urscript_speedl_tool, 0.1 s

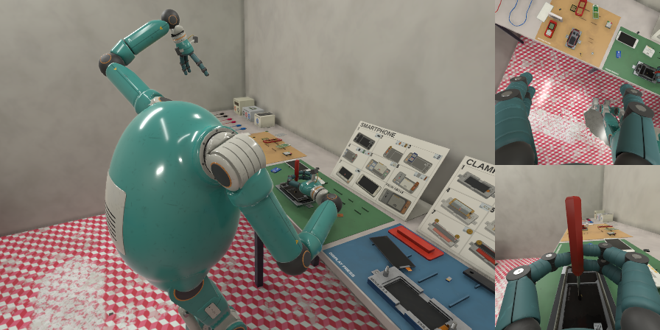R 190 533 1053, -40 -3 91, 91 2 40, 9, tips 0 -15 129, 12 12 130, -12 12 129. L -237 148 1347, 31 91 29, 70 -1 -71, 126, tips 0 75 145, 12 -74 147, -12 -74 147. Base. Camera 626, -1 42 91, 100 2 0

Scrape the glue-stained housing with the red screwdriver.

speedl(in_tool([-0.002, 0.001, 0.031, 0.00, 0.00, 0.00]), a=5) # right
rq_move(255) # right
set_thumb([0.000, 0.000, 0.000]) # right
set_index([0.000, 0.000, 0.000]) # right
set_middle([0.000, 0.000, 0.000]) # right
speedl(in_tool([0.000, 0.000, 0.000, 0.00, 0.00, 0.00]), a=5) # left
rq_move(0) # left
set_thumb([0.000, 0.000, 0.000]) # left
set_index([0.000, 0.000, 0.000]) # left
set_middle([0.000, 0.000, 0.000]) # left
set_base([0.000, 0.000, 0.00])
